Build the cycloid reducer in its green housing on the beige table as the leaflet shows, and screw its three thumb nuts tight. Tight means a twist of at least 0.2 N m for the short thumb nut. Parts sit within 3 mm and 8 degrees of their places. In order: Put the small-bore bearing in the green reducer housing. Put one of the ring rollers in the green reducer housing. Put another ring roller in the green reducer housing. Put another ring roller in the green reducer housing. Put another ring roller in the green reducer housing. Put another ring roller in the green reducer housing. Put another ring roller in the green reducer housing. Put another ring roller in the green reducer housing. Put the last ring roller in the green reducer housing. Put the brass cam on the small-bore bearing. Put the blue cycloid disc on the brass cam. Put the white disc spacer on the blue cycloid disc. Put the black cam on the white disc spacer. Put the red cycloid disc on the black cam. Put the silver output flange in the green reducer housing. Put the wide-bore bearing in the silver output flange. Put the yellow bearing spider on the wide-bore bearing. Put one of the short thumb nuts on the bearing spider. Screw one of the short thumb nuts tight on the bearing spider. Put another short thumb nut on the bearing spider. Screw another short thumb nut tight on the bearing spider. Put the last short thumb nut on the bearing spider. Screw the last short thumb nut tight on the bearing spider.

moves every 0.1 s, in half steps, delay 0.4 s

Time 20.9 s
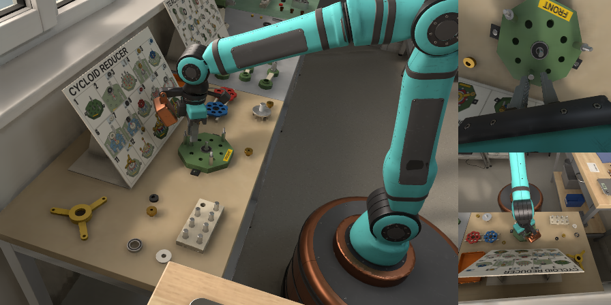C541 R491672462500600500530500405023

R550502361
R550504361
R550508361
R548510368
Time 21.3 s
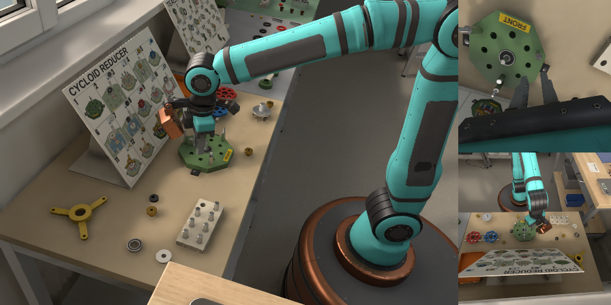C541 R497670443499600501530501405023

R542512381
R534514406
R526514431
R517510459
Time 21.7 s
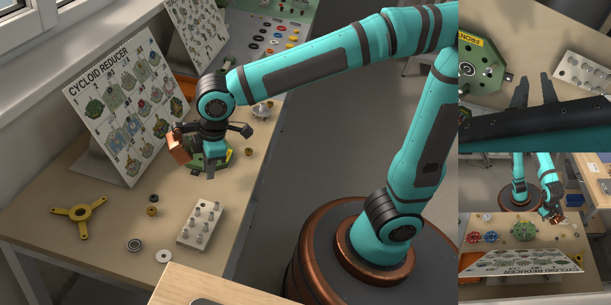C541 R505671420499600501530501405023

R509504480
R504500493
hold
hold
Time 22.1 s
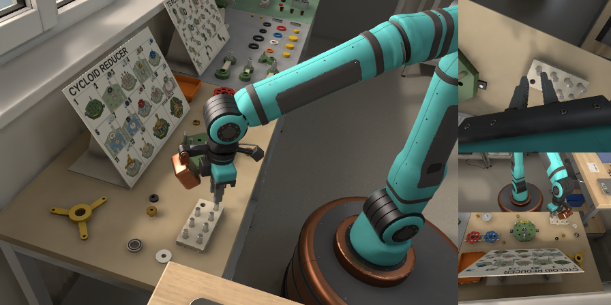C541 R510673405499600501530501405023

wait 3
R501498503
hold
hold
R503514503
R503530503
R503540503
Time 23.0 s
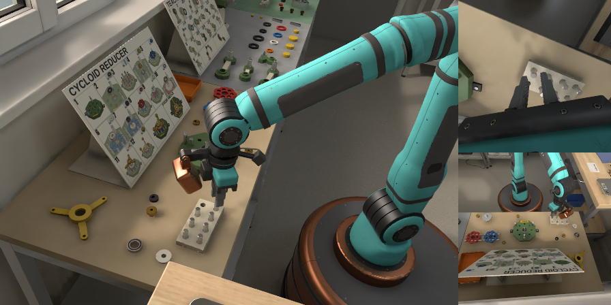C541 R511674404500600500530500405023

R501536503
R501522503
hold
hold
